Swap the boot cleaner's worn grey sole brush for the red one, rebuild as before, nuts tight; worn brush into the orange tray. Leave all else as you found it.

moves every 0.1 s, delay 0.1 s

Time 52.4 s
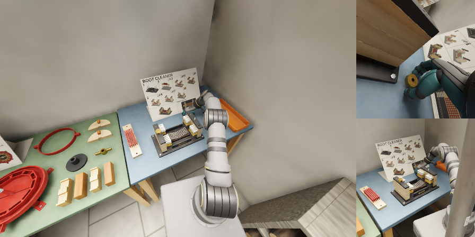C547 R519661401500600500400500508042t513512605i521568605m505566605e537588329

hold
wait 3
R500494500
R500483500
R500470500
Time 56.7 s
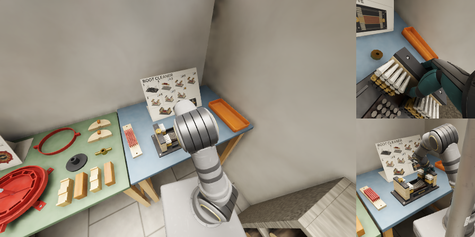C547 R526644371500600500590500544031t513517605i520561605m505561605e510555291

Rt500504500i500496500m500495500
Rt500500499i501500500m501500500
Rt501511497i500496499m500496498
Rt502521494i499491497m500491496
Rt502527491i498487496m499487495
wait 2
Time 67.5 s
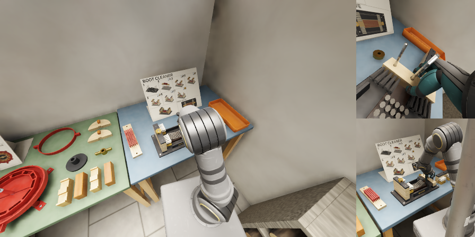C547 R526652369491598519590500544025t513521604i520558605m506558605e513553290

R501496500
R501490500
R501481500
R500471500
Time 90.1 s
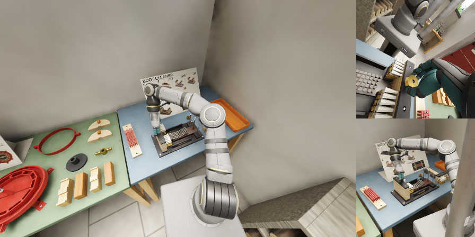C547 R473629346499600501504501400024t512519604i520556605m505554605e533581326

Rt499498500i500502500m500502500
Rt499498500i500502500m500503500
Rt500495500i500506500m500508500
Ri500506500m501508500
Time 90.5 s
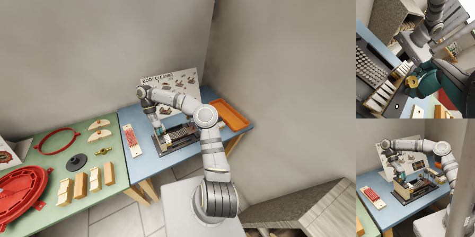C547 R474629346500600500541501409031t512515605i520559605m504558605e527583327

R500499501500499500500t501498500
Rt501501500
Ri500501500
hold
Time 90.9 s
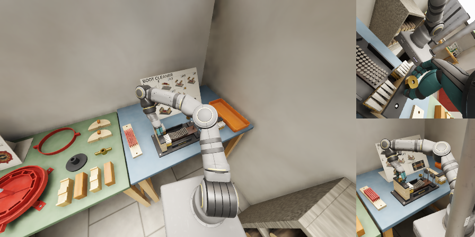C547 R474629346500600501542501409039t512513605i520564605m505565605e526583327

R500499500500510500500
R500499501500531500500e515494498
R500499501500552499500
R501499501499567500500
R501498501499573500500e550477483
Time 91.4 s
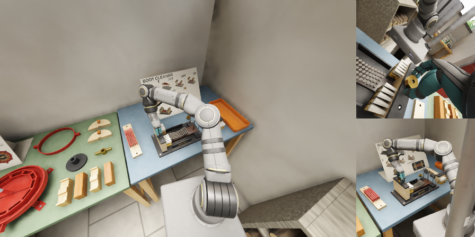C547 R474629346500600501528501404039t513513605i520565605m505565605e530582327

R501498500499575500500
R500498500499576500500
R500499500499577501500
R501499501499577501500e533455444
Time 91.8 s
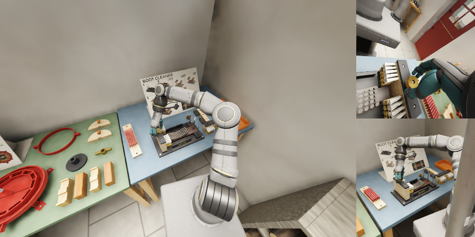C547 R474629346501600501446501416039t513513605i520565605m505565605e545574320

R501500501499577501500
R501500501499577501500
R501500501500577501500
R502501501500573500500
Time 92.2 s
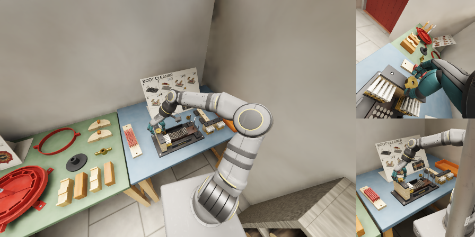C547 R473628346500600500402500480039t513513605i520565605m505565605e553560302

R503504501500566500500e460468432
R503506501499559499500e463480447
R502506501499553500500e469488461
R501504501499550500500
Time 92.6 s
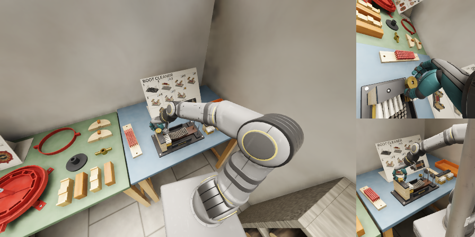C547 R474628346500600500414500551039t513513605i520565605m505565605e543549280

R500503500500548500500
R500502500500549500500
R500501500500554500500
R500499502501560501500
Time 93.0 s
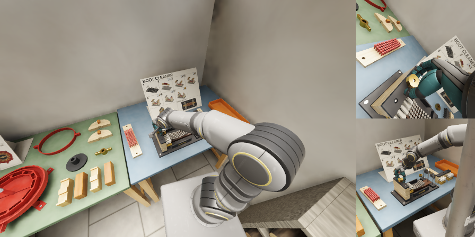C547 R474629346501600499446501584039t513513605i520565605m505565605e535547273

R499498503502566500500
R499498503502571500500
R499498502502574499500
R500499500502576499500
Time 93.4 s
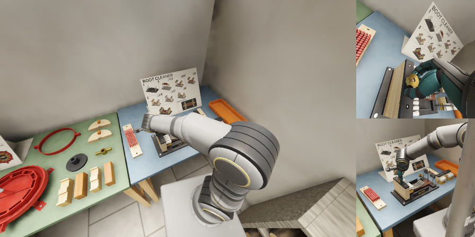C547 R474630346500600498514502599039t513513605i520565605m505565605e526547274

R500499499501576499500
R500499499500576499500
R499499499500576499500e448529527
R499500499500576499500t500503500i500498500m500498500
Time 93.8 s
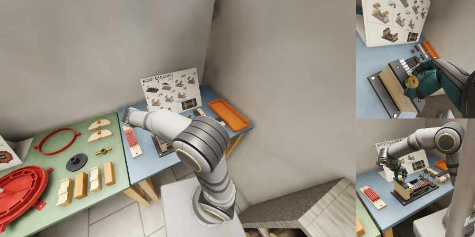C547 R474629347499600500575500566039t513513605i520565605m505565605e509552282

R499500499500575500500t500505500i500495500m500495500
R499500500500575500500t500505500
R500499500499575500500t500505500i500495500m500495500
R500499501499572500500t500505500i500496500m500495500
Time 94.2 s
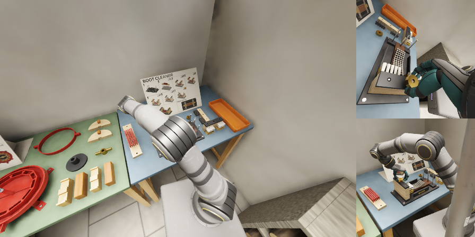C547 R474629346500600501598501481031t513517605i520561605m505561605e497561291

R500499501499555500500t500502500i500495500m500495500
R500499501499533500500t500499500i500501500m500495500
Rt501505499i500499500m500499500
Rt502513497i499495499m500497498
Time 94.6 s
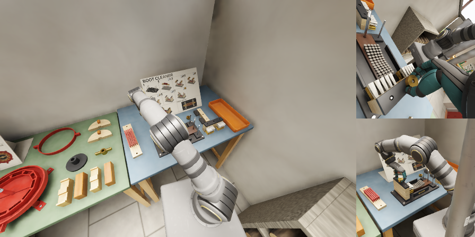C547 R474629346501600501570500429026t512519605i520558605m505557605e494567298

Rt503520495i499491498m500493497
Rt503520494i499490497m500492496
R502499500500498501500t503520494i498490497m499491497
R502499500500480501500i498490497
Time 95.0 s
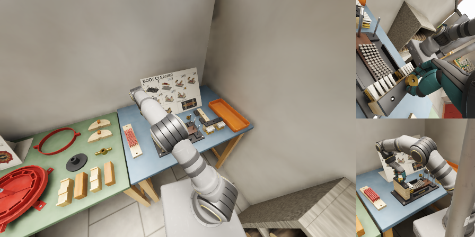C547 R474629346501600500564500423023t512521604i521557605m506556605e495568299

R502499500500458501500
R502499500500440500500m500492497
R502499500500430500500
R502499501500426500500
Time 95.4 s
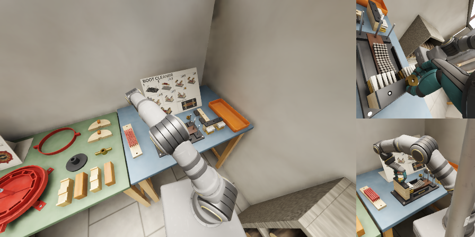C547 R474629346499600500585501448023t512521604i520557605m504555605e495565295

R501499501501425500500
R501499501501424500500
R501499501501424500500
R500499501500424499500
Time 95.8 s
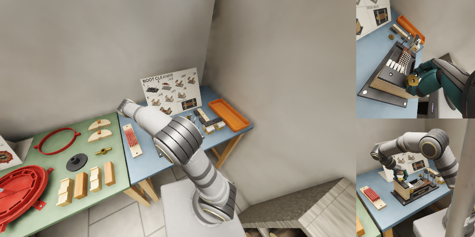C547 R474629346499600500597501523023t512521604i520557605m505555605e502556285

R500499501500424500500
R500499501500424500500
R500499500501425501500
R499499500501427501500
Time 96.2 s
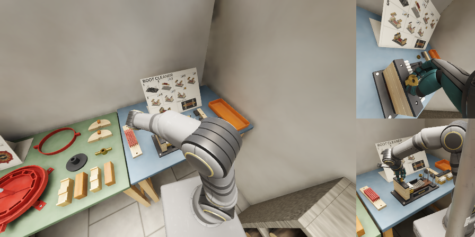C547 R474629347500600499550501586023t512521604i520557605m505555605e518549277

R499499500501430501500
R499499499501435501500e536499494
R499499500501441501500
R499499500501447501500
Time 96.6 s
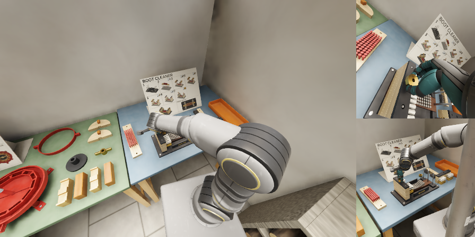C547 R474629346500600499477501597023t513522604i520558605m505556605e532547272

R499498501501449501500t502517495i499488497m500490497e526504520
R499498500501447501500
R498498500500444501500
R498498499500438501500
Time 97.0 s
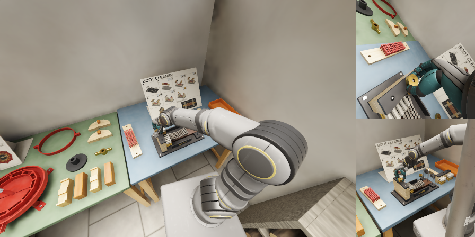C547 R474629346501600500429501570023t512522604i520558605m504557605e540548276

R498499499499432501500
R499500498499427501500
R499501498499424500500
R500501498499423500500
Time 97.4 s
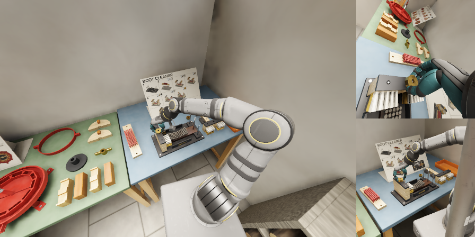C547 R474629346500600501402500519023t511521604i520557605m504556606e554557295

R500501498499424500500t503520494m501492496
R500500498499424499500
R501500498499424499500
R501500498499424499500
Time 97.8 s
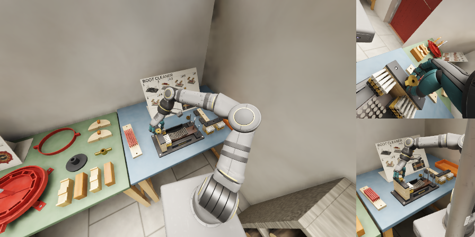C547 R473629346499600501418500443022t511521605i520556605m505555605e552573317

R501500499499424499500t503516496i499493499m500494498
R501500499499424499500t501506499i499497500m500498500e441521517
R502500498500426499500t499500500i500501500m500501500e446506505
R503500498500444499500t499499500
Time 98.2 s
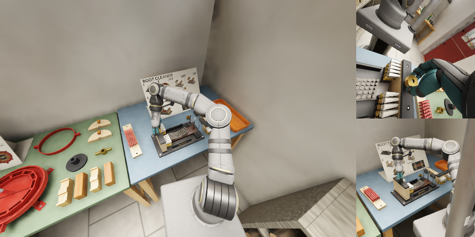C547 R473629346499600501494501400023t512520605i520557605m505555605e536583327

R503498499500466499500t500499500i500502500m500502500e477493495
Rt500499500i500502500m500503500
Rt500496499i500505500m500506500
Rt501495499i500506500m500507500
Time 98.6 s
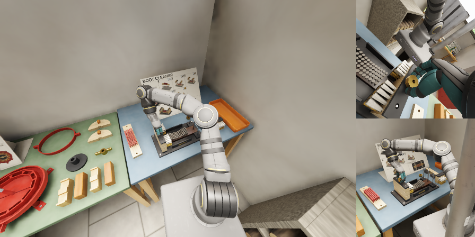C547 R474629346499600500541501409029t511517605i520559605m505558605e527583327

hold
R500499500500502500500t501499500
R499499501500520499500
R499499501500542499500
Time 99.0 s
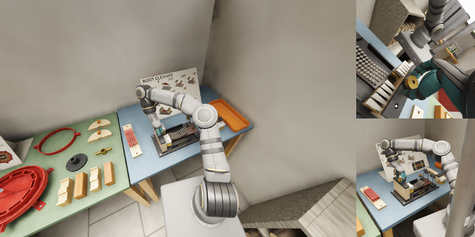C547 R474629346500600500542501409039t512512604i520564605m505564605e526582326

R500499501500561499500
R501499501499570500500e548481487
R501498501499574500500
R501498501499576501500
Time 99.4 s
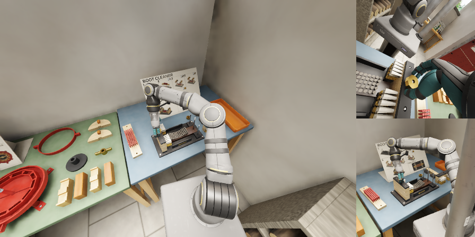C547 R474629346501600501502501400039t512513604i520565605m505565605e535580325

R501499501499577501500
R501499500499577501500e540458448
R501499500499577501500
R501500501499577500500
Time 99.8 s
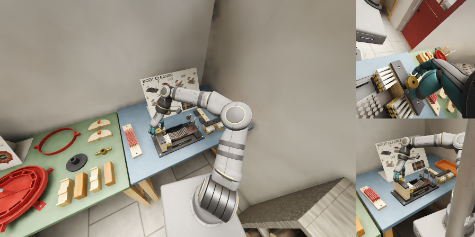C547 R473629346501600501424501435039t512513604i520565605m505565605e550569315

R501500501499577500500
R502501502500576500500
R502502501500570500500
R503505501500563500500e462474439
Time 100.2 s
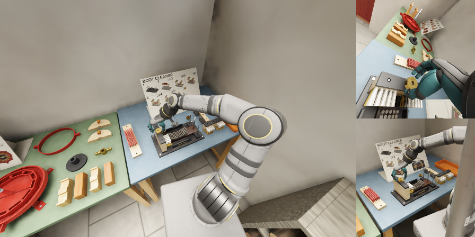C547 R473627346500600500401500511039t512513604i520565605m505565605e550554293

R502506501499557500500e467485454
R502506501499552500500
R501504500500549500500
R500502500500548500500
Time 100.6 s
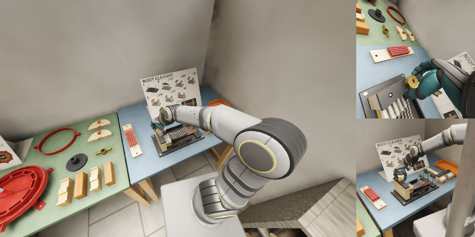C547 R474628346501600499427501568039t512513604i520565605m505565605e539548276

R499501500500552500500
R499500501501558501500
R499499502502564500500
R500498503502570500500
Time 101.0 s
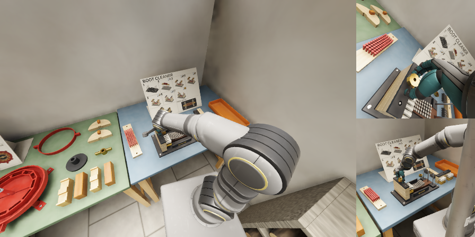C547 R474629346501600498472503596039t512513604i520565605m505565605e532547272

R500498503502573500500
R500498501502575500500
R500499500501576499500
R499499499500576499500
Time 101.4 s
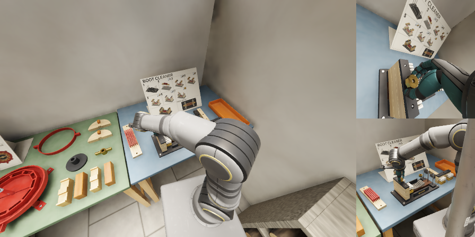C547 R474629347499600499536501593039t512513604i520565605m505565605e520548277

R499500499500576499500e445527527
R499500499500575499500
R499500499500575499500t500506500i500495500m500496500
R499499500499575499500
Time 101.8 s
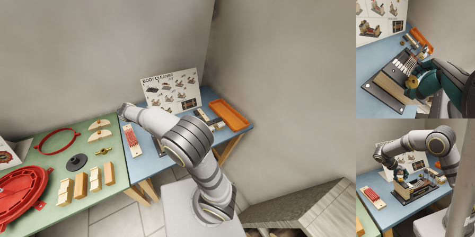C547 R474629346499600500592501539039t512513604i520565605m505565605e503555285

R500499500499575500500i500495500m500496500
R500499501499575500500t500504500i500495500m500496500
R500499501499563500500t500504500i500497500m500496500
R500499501499542500500t500499500i500501500m500496500
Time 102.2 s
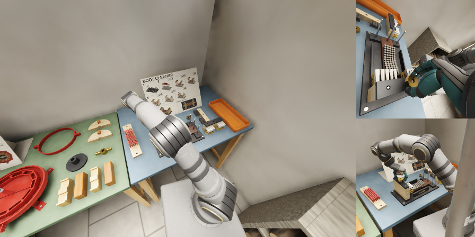C547 R474629346500600501587500452028t512519604i520559605m505560605e495565295

Rm500496500
Rt501501500i499498500m500501500
Rt501509499i499494499m500497499
Rt502513497i499493498m500496498
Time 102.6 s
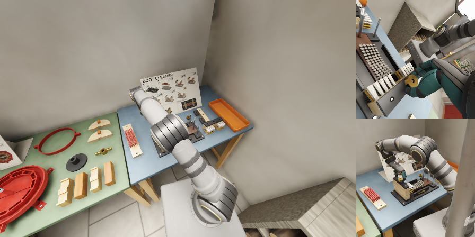C547 R474629346501600500565500424028t512518604i520559606m505557605e495568299

Rt502513497i499493498m500494498
R501500500500488500500t502513497i499493498m500494498
R502499500500467500500
R502499500500446501500
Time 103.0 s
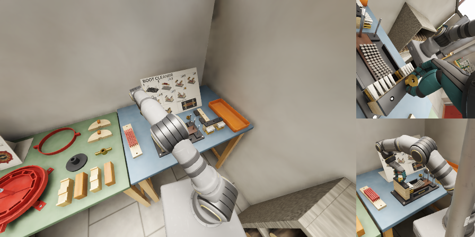C547 R474629346500600500568500427024t512520604i520558605m505556605e495568299

R502499501500433501500
R502499501500427500500
R501499501501425500500
R501499501501424500500
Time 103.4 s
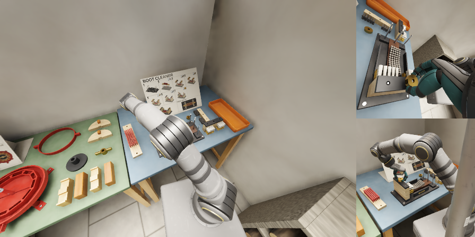C547 R474629346499600500597501476024t512520604i520557605m505556605e496562292

R501499501501424500500t502515496i499492498
R500500501500424500500t502517495i499491498m500494497
R500500501500424499500t502519495m500493498
R500499501500424500500i499491498
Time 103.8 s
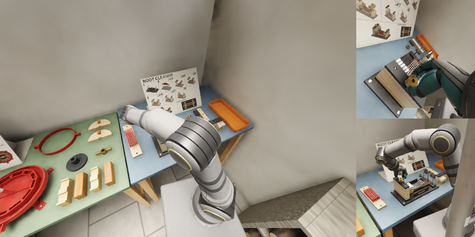C547 R474629346499600500579501561023t512521604i520557605m505555604e508553282

R500499501501424500500m500493498
R499500500501426501500
R499500500501429501500
R499500499500433501500e539498491
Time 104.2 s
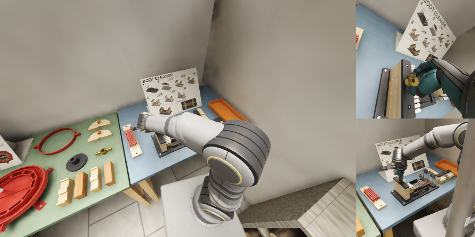C547 R474629346500600499511501599023t512521604i520557605m505556605e524547275

R499499499500439501500
R499499500501445501500
R499499500501448501500t502516495i499488497m500491496
R499498501501448501500e529506527
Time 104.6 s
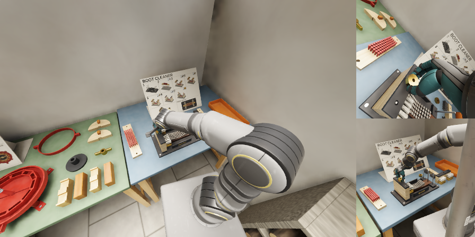C547 R474629346501600499449501586023t511523604i520559605m505557605e535547272

R498498500501446501500
R498498500500440501500
R498499499499434501500
R498501499499428501500
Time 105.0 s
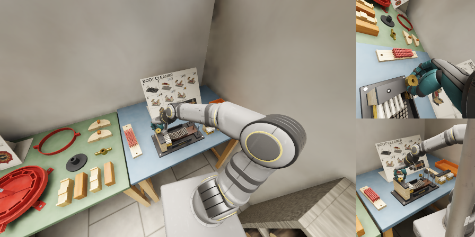C547 R474628346501600501410500544023t511522604i520558605m505557605e546550282

R499502498499425501500
R500502498499424500500
R500501498499424500500
R500501498499424499500t504518495i499492498m500493498
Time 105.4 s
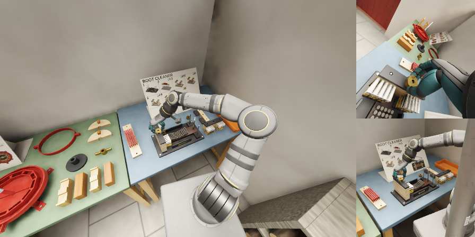C547 R473628346500600501405500468023t510521604i520556605m505556604e556564305

R501501498499424499500
R501501499499424499500
R501501499499424499500
R501500499499424499500t502510498i499496499m500497499
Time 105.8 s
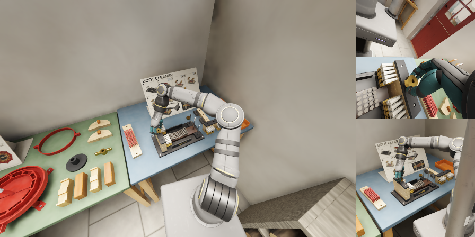C547 R473629346499600501457501410023t511520604i520556605m505555604e546578322

R502501499500424499500t499500500i500499500m500501500e443512509
R503501498500436499500t499499500i500501500e455499499
R503499499500458499500t499499500i500501500m500502500
R503497499500478499500t500499500i500502500m500502500
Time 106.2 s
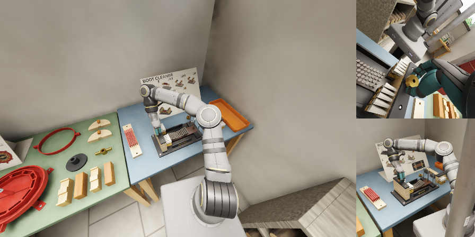C547 R474629346499600501531501405027t511518605i521558605m505556604e530583327

Rt500498500i500503500m500503500
Rt501495500i500507500m500507501
hold
Rt501498500
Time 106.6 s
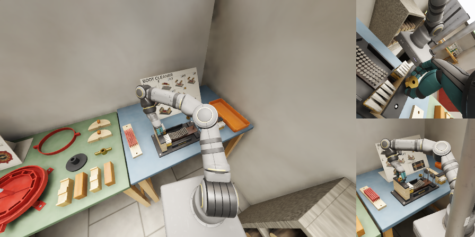C547 R474629346500600500542501409033t511515605i521561605m505560605e526582326

R500499500t501500500m500502500
R499499501500513500500
R499499501500535500500
R500499502500556500500e532489495
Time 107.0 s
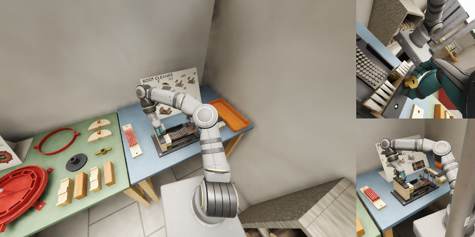C547 R474629346500600501537501407039t512513605i521565605m505565605e526582326

R500498501499569500500
R501498501499576500500
R501498501499578500500
R501499501499579500500e550462459
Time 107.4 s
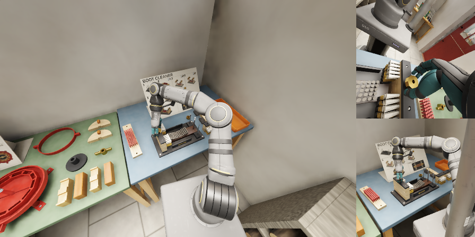C547 R474629346501600501469502405039t512513605i520565605m505565605e538578324

R501499500499580501500
R501500501499580501500
R501500501499580501500
R501500501499580501500e491449422
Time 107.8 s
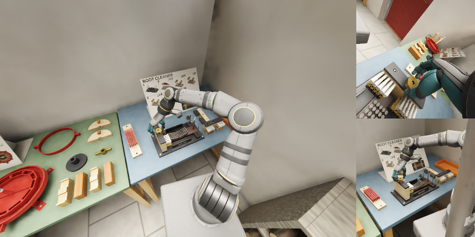C547 R473628346501600501409501459039t512513605i520565605m505565605e551566310

R502500501500579501500
R503503501500575500500e461461422
R503506501499567500500e462475438
R502507501499560500500e467486455
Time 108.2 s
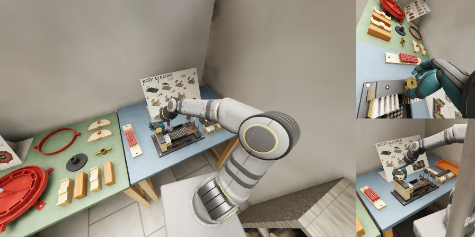C547 R473627346500600501405500530039t512513605i520565605m505565605e547551286

R501505501499554500500
R500503500499551500500
R500502500500549501500
R500501501500551500500
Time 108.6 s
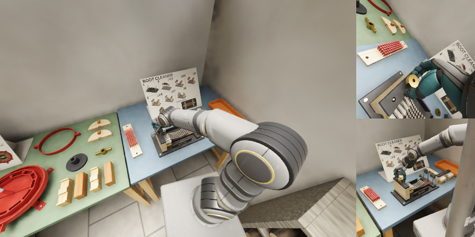C547 R474629346501600499444502583039t512513605i521565605m505565605e537547274

R500500502501559500500
R499499502501568500500t500505500i499496500m500496500
R499499503502575500500t500506500i499495500m500495500
R500498502502578499500t500506500i500495500m500495500
